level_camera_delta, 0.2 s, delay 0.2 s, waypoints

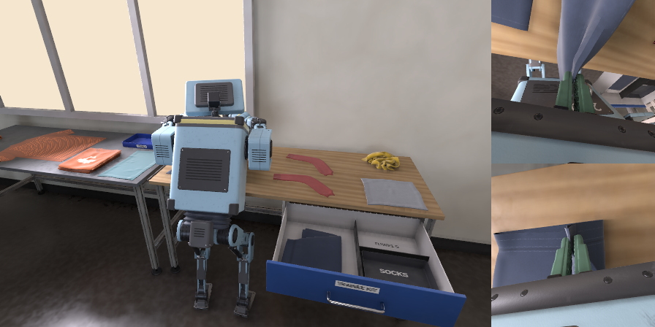R -118 749 1961, 5 95 31, 99 0 -16, 6. L -181 648 1568, 17 91 -37, 97 -23 -11, 5. Base. Camera 1031, -1 44 90, 100 3 0

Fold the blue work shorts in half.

R501500500501499500499 L500500500500500500502 B513547550
